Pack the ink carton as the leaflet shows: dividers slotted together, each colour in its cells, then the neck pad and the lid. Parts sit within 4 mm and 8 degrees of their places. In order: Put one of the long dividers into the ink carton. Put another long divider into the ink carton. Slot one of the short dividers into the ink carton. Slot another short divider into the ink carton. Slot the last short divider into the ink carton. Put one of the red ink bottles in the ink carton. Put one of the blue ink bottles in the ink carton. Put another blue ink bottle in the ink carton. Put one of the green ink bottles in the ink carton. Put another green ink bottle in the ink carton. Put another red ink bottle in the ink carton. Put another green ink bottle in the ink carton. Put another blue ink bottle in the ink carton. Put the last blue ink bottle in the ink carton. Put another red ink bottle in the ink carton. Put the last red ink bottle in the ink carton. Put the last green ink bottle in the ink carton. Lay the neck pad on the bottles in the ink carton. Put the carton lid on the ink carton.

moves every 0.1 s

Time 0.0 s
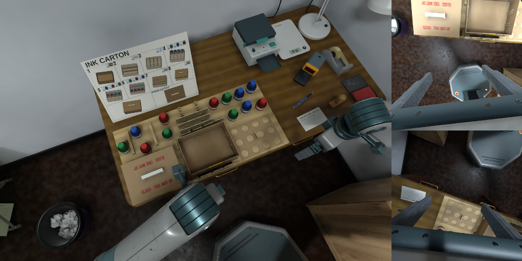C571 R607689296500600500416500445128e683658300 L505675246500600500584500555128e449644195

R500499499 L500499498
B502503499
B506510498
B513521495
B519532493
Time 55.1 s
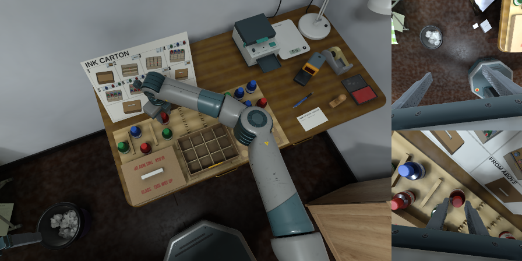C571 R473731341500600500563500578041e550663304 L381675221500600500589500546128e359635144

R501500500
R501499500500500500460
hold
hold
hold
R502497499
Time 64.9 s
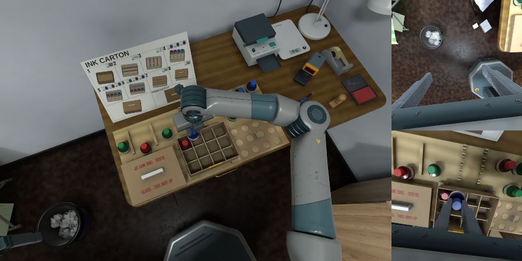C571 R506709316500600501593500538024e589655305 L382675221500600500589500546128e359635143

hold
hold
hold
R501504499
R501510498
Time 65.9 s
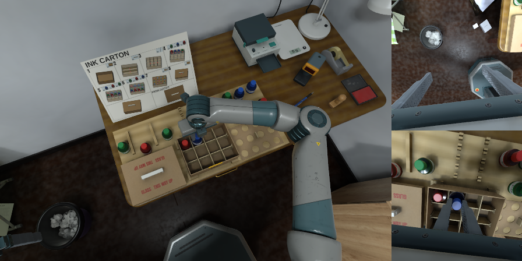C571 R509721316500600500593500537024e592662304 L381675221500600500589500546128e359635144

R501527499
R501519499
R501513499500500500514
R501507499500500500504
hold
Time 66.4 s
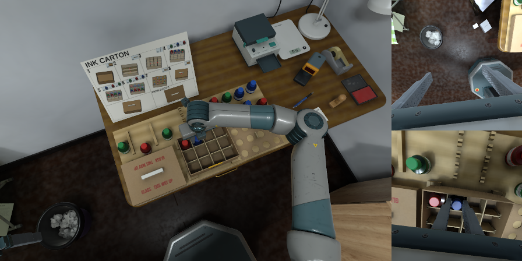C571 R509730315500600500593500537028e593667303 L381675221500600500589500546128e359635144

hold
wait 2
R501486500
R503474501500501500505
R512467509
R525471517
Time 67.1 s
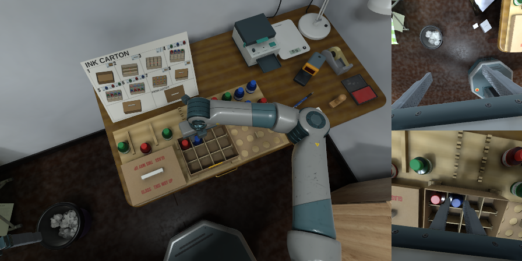C571 R509724316500600500593500536033e593664304 L381675221500600500589500546128e359635144

R540481527
R550490533e536490491
R555497537e538492489
R557499539500500500504
R557499539
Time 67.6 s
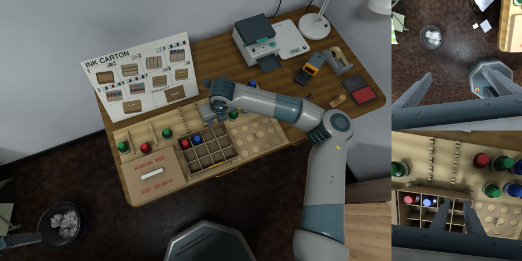C571 R529720330500600499593500536037e608659300 L382675221500600500589500546128e359635144

R556498539
R556499538501500500503
R556499538501500500504
R556501538
R554502537
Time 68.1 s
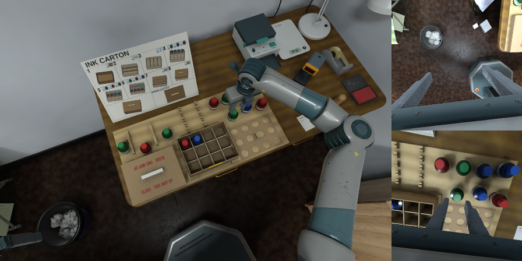C571 R552719346500600499593501536041e620658295 L382675221500600500589500546128e359635144

R546504531
R535505523
R521503513
hold
hold
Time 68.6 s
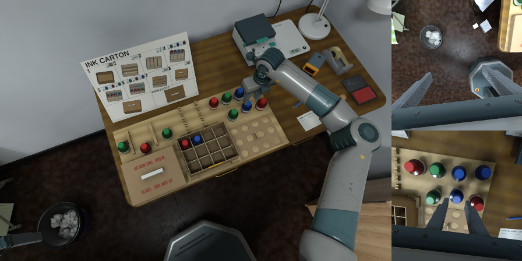C571 R566721356500600500593500536041e623659293 L382675221500600500589500546128e359635144

R500499500
hold
hold
R499505499
R499511499
R499519499
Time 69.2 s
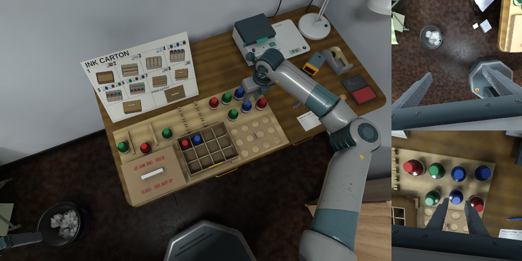C571 R566723356500600500593500536041e623659293 L382675221500600500589500546128e359635144

R500522499
R500520499
R500515499
R500509499
hold
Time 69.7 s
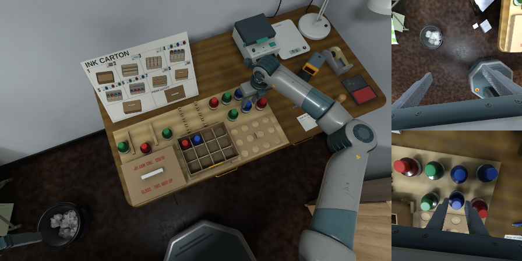C571 R566731356500600500593500536041e623662293 L382675221500600500589500546128e359635144

hold
R500499499500500500460
hold
hold
hold
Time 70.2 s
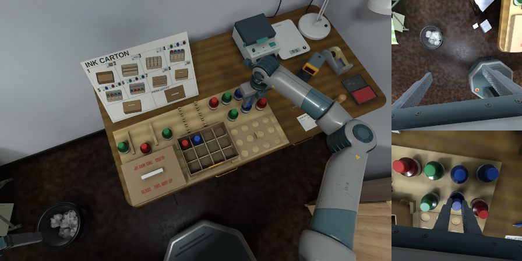C571 R566731356500600500593500536024e623662293 L382675221500600500589500546128e359635144

R501497499
R501486499
R500473499
R497459497e498482503
R494452494
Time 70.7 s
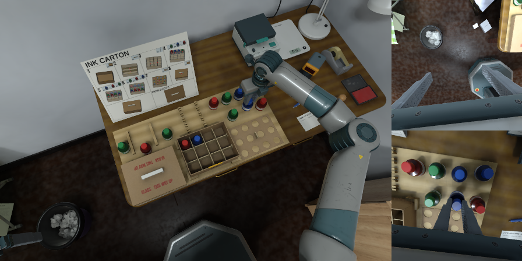C571 R566725356500600500593500536024e623660293 L382675221500600500589500546128e359635144

R486451488
R478456481
R466468472
R457479465
R451490460
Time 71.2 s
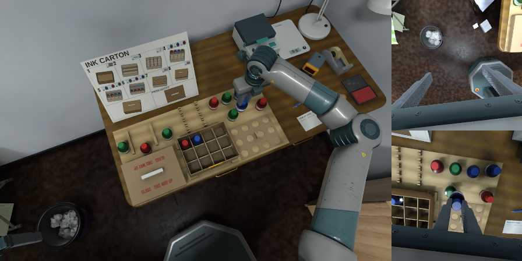C571 R553708346500600500593500536024e621654295 L382675221500600500589500546128e359635144

R449495458
R448498458
R449500458
R449501458
R451503459e469501512
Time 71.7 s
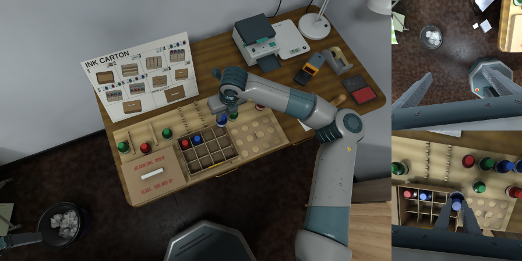C571 R531708329500600500593500536024e611655299 L382675221500600500589500546128e359635144

R459503465
R469503474
R482501485
hold
R499499497
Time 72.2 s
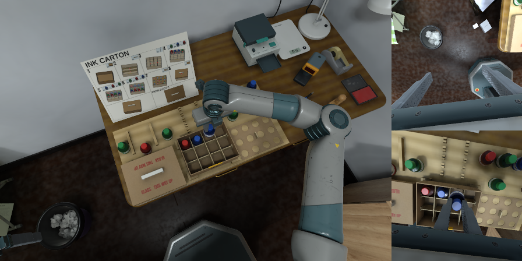C571 R521709321500600500593500536024e603655302 L381675221500600500589500546128e359636144

hold
hold
hold
R500504500
R500510500
R500520500
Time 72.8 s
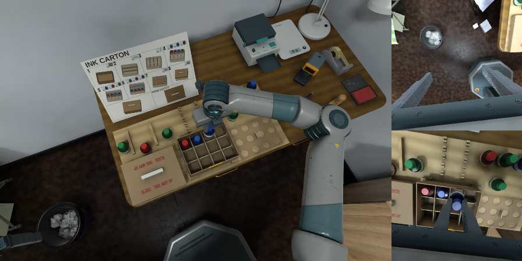C571 R520710320500600500593500536024e603656302 L381675221500600500589500546128e359636144

R501528499
R501535499
R501537499
R501533499
R501527499
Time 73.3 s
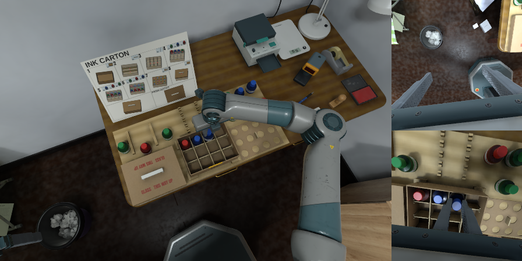C571 R520724320500600500593500536024e603663301 L381675221500600500589500546128e359636144

R501519499
R501513499500500500514
R501506499500500500504
R501502499
hold
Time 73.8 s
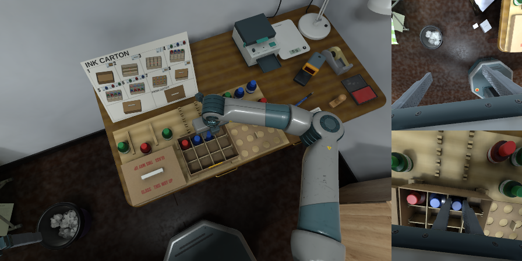C571 R521730320500600500593500536028e603665301 L381675221500600500589500546128e359636144

hold
hold
R500488500
R502477501500501500503
R510469508500505500500
R521471516500510500504
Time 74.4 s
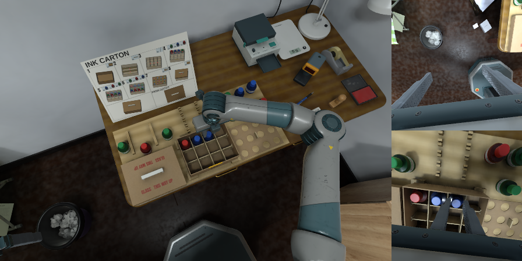C571 R521725321500600500594500535031e604663301 L381675221500600500589500546128e359636144

R532480525500515500500
R538489530500519500505
R541496533500521500500
R542499534500521500500
R541501534501521500500e519496492
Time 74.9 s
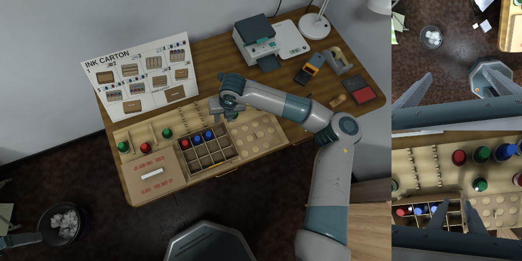C571 R536720333500600499600500509040e613660298 L382675221500600500589500546128e359636144

R540502532501520500500
R533503526501517500500
R526503520500513500500
R515502512
R507500505501504499500
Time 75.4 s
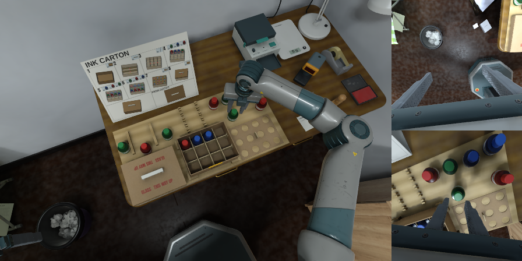C571 R549721344499600499599500486040e619659295 L382675221500600500589500546128e359635144

R502499501501501499500
hold
hold
hold
R500505498
R499512498
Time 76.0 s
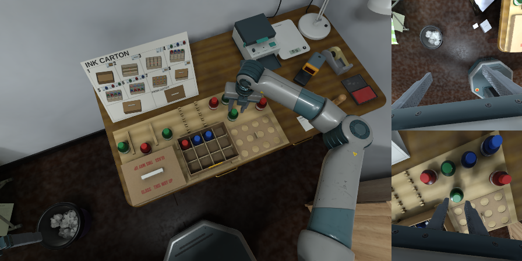C571 R550721345500600500599500485040e619659295 L382675221500600500589500546128e359635144

R500519498
R500522499
R501520499
R500516499
R500510499
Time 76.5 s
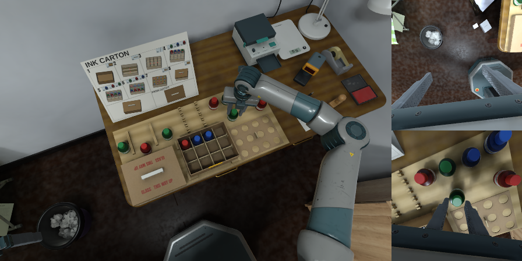C571 R550730345500600500599500485040e619663295 L382675221500600500589500546128e359635144

hold
hold
R500499499500500500460
hold
hold
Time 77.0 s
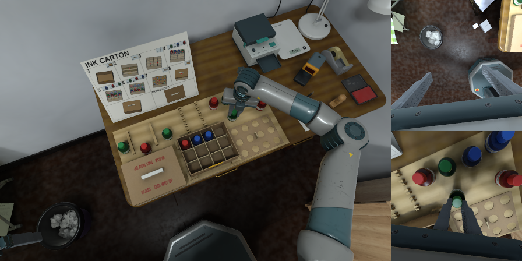C571 R549731344500600500599499485024e618663295 L382675221500600500589500546128e359635144

hold
R501496499
R501485499
R500470499
R499455497
R496447494500502500500
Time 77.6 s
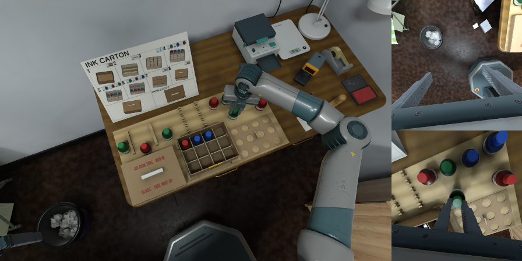C571 R549724344500600500599500485024e619661295 L382675221500600500589500546128e359635144

R488447484500506500500
R479455473500510500500
R469473461500514500500e489488506
R463488453500516500500e485496507
R465500455499515500500e484502507
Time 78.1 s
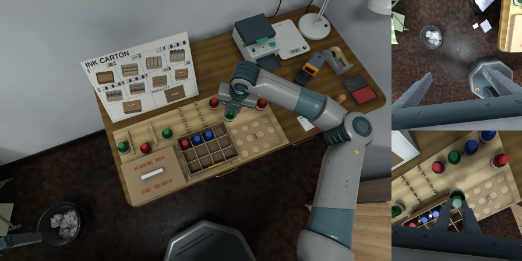C571 R540708333500600501596500470024e616655297 L382675221500600500589500546128e359636144

R472503463499512500500e486504506
R483503478499508501500
hold
hold
hold
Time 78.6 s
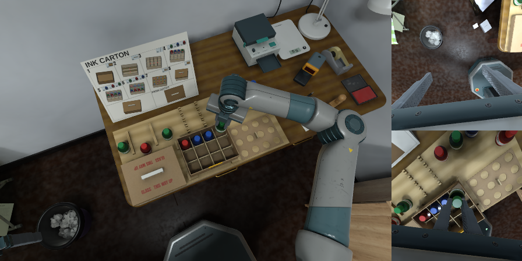C571 R532709324500600500591500460024e612656298 L381675221500600500589500546128e359635144

R501499499
hold
R501502499
R501507499
R501515499
R500524500
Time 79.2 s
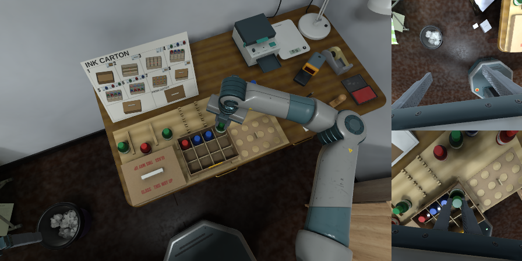C571 R532711324500600500591500460024e613657298 L382675221500600500589500546128e359635144

R500532499
R501537499
R501536499
R501530499
R501523499
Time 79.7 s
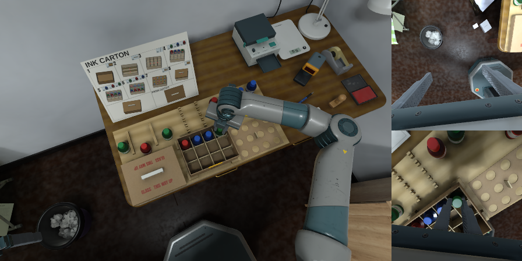C571 R532725324500600500591500460024e613663297 L382675221500600500589500546128e359635144

R500516499
R501510499500500499514
R500504499500500499504
hold
hold
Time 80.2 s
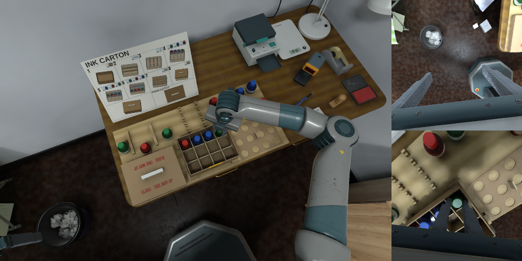C571 R532730323501600500592499460028e613665297 L382675221500600500589500546128e359635144

hold
R501499500
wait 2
R500487499
R498476499500500501506
R486469500
R471472500
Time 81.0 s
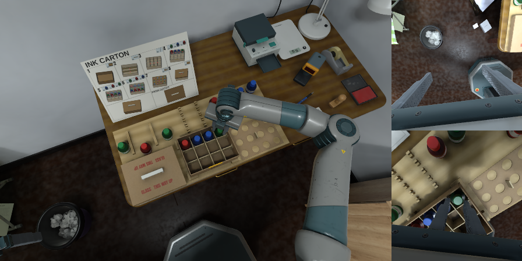C571 R531725324500600500591500460034e612663298 L382675221500600500589500546128e359635144

R454481501e455491517
R443490501e444495518
R438496502
R437498501501500500506
R437498501
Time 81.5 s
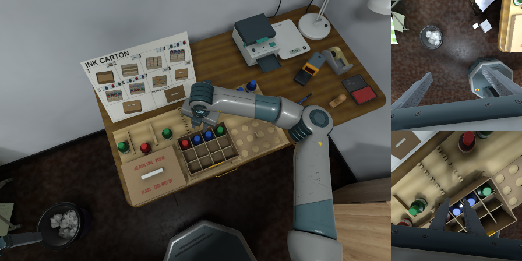C571 R508720325500600499592499460040e591661304 L381675221500600500589500546128e359635144

R437498501
R438500501
R440502502
R450503501
R462503501501500501504
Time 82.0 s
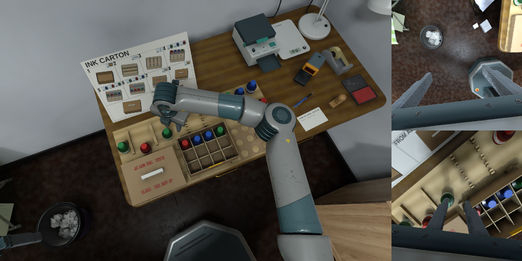C571 R482720325501600499591499460040e565661306 L381675221500600500589500546128e359635144

R479502500
R492501500500500501497
R499500500
hold
hold
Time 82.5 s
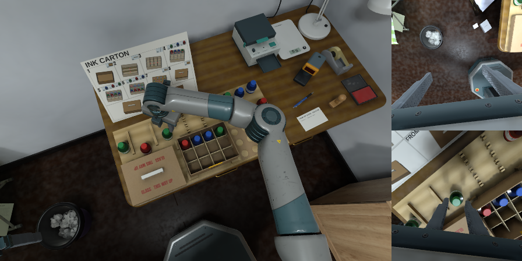C571 R477721326500600499591500460041e559661306 L381675221500600500589500546128e359635144

hold
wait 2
R502505499
R502512499501500500500
R502519499
R501522499
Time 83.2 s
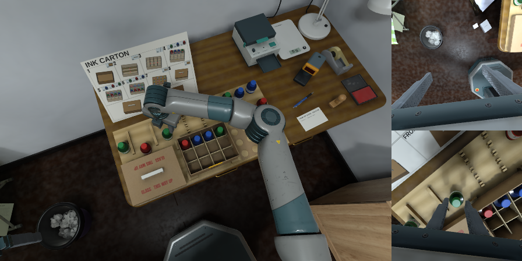C571 R477725325500600500591500460041e560663305 L381675220500600500589500546128e359635144

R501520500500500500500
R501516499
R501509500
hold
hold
